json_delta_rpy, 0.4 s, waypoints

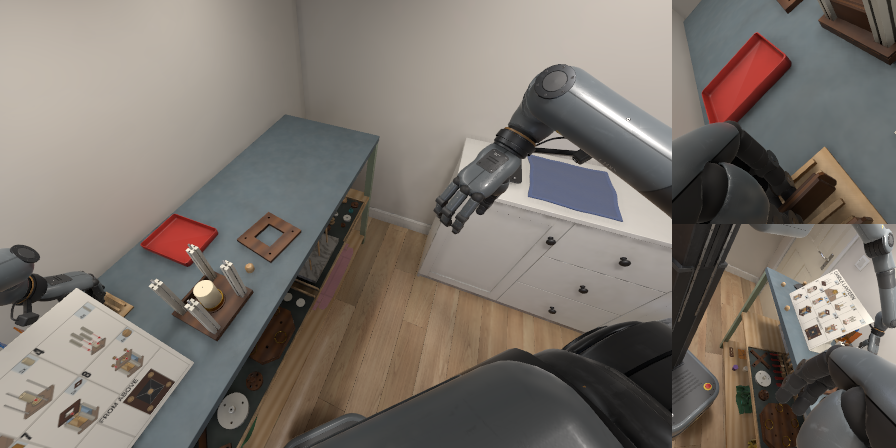R 369 -400 323, -1 0 -100, -17 99 0, 64, tips 17 6 124, 27 87 125, 6 87 125, -16 87 121. L 616 460 59, -7 22 -97, -70 69 21, 5, tips 17 -36 124, 24 -58 125, 6 -57 125, -13 -55 121. Base. Camera 122 -27 722, 61 -23 -76, -35 -94 0

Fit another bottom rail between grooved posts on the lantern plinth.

{"right": {"position": {"x": 0.4, "y": -0.3, "z": 0.2}, "grip": 0.67, "thumb": {"thumb_x": 0.1, "thumb_y": -0.6, "thumb_z": 0.0}, "index": {"index_x": 0.2, "index_y": -0.3, "index_z": 0.0}, "middle": {"middle_x": 0.0, "middle_y": -0.3, "middle_z": 0.0}, "ring": {"ring_x": 0.2, "ring_y": -0.3, "ring_z": 0.0}}, "left": {"position": {"x": 0.0, "y": -0.2, "z": 11.7}, "rotation": {"roll": -0.1, "pitch": 0.2, "yaw": 0.1}, "grip": 0.00, "thumb": {"thumb_x": 0.9, "thumb_y": -11.0, "thumb_z": -3.5}, "index": {"index_x": 0.0, "index_y": 6.4, "index_z": -2.1}, "middle": {"middle_x": 0.0, "middle_y": 3.5, "middle_z": -1.4}, "ring": {"ring_x": 0.0, "ring_y": 2.0, "ring_z": -0.8}}}
